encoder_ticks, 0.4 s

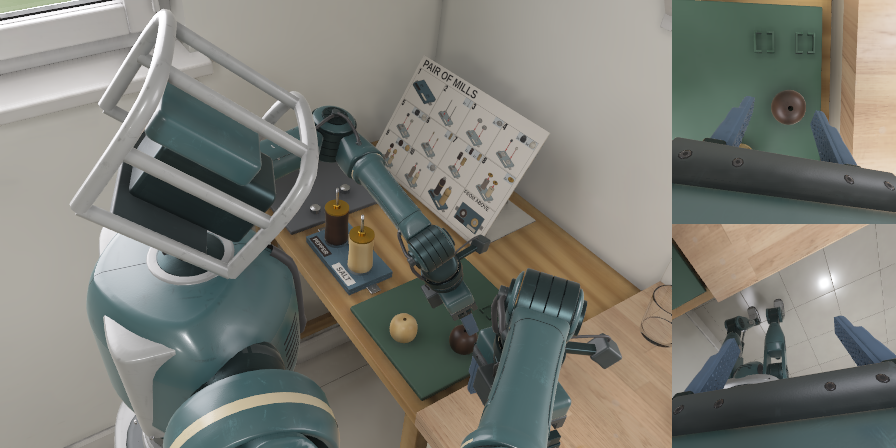R joints -15 130 36 122 -49 82 -133, 333 -250 324, 0 0 -100, 0 -100 0, 110. L joints 86 31 -100 108 -122 76 83, 492 86 96, 42 0 -91, -1 -100 -1, 67. Torso joints 450. Base. Camera 15 -558 977, 25 71 -66, 95 -32 2
1881,3529,2453,3439,1488,2977,537,110,3027,2397,907,3276,659,2908,2992,67,450,0,0,2048

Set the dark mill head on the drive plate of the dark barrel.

1881,3528,2452,3439,1488,2977,536,110,3006,2375,903,3238,641,2880,2976,67,450,0,0,2048
